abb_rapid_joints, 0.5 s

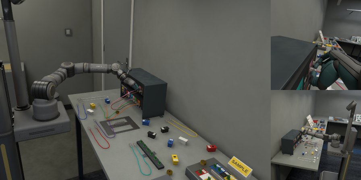R joints -56 79 -87 78 31 49 105, 640 -27 186, 60 -20 -78, -12 -98 16, 2, tips 15 28 91, 16 47 92, 5 38 53. Torso joints 585. Base. Camera -6 -1192 706, 44 82 -36, 89 -45 5
MoveAbsJ [-56.5,78.9,-86.7,78.0,31.3,49.3,105.2], vmax, fine, tool0;
g_MoveTo 2.4;
Set_thumb [14.9,27.6,90.7];
Set_index [16.3,47.4,92.2];
Set_middle [5.4,37.8,52.9];
Set_torso [585.3];
Set_base [0.0,0.0,0.0];

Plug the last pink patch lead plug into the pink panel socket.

MoveAbsJ [-56.4,79.0,-86.7,77.9,31.2,49.3,105.3], vmax, fine, tool0;
g_MoveTo 12.1;
Set_thumb [14.7,22.3,90.6];
Set_index [14.8,55.8,92.1];
Set_middle [5.4,37.3,55.9];
